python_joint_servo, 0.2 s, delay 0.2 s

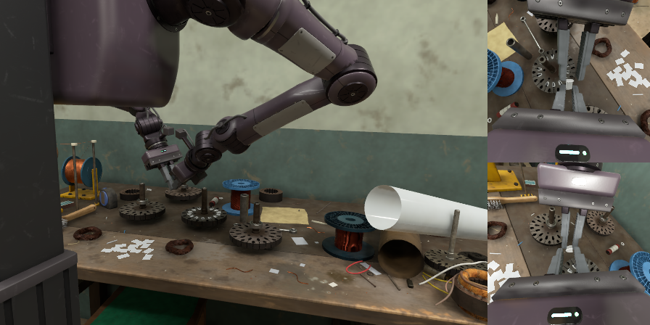R joints 66 39 -113 112 0 -26 -133, 420 61 900, 41 67 -62, 91 -28 30, 21. L joints 63 48 -85 96 -58 7 17, 438 92 886, -9 -53 -85, -90 40 -15, 12. Torso joints 801. Base. Camera -345 -435 1123, 92 35 -17, 36 -93 3
right.servo_j([1.146, 0.673, -1.971, 1.959, -0.001, -0.459, -2.326])
right.gripper.move(0.021)
left.servo_j([1.091, 0.835, -1.486, 1.684, -1.007, 0.122, 0.290])
left.gripper.move(0.012)
torso.move(0.801)
base.move(0.000, 0.000, 0.000)

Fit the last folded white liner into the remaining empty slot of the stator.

right.servo_j([1.137, 0.640, -1.964, 1.921, -0.004, -0.456, -2.319])
right.gripper.move(0.009)
left.servo_j([1.091, 0.836, -1.486, 1.685, -1.006, 0.121, 0.289])
left.gripper.move(0.010)
